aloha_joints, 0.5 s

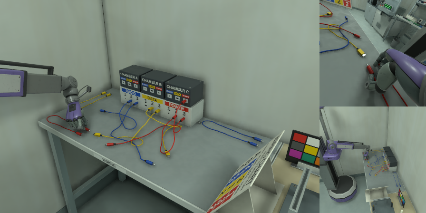R joints -27 67 186 -26 -98 167, 579 151 769, 22 -19 -96, -66 -75 0, 11, tips 17 27 104, 17 69 105, 6 36 86, -9 31 78, -18 32 70. Torso joints 714. Base. Camera 95 -850 1423, 62 63 -46, 70 -71 -2
[-0.474, 1.177, 0.186, -0.456, -1.711, 2.921, 0.12, 0.017, 0.027, 0.104, 0.017, 0.069, 0.105, 0.006, 0.036, 0.086, -0.009, 0.031, 0.078, -0.018, 0.032, 0.070, 0.714, 0.000, 0.000, 0.000]

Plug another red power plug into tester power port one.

[-0.469, 1.155, 0.193, -0.458, -1.688, 2.927, 0.04, 0.018, 0.032, 0.104, 0.018, 0.064, 0.105, 0.006, 0.036, 0.086, -0.009, 0.031, 0.077, -0.018, 0.032, 0.071, 0.714, 0.000, 0.000, 0.000]
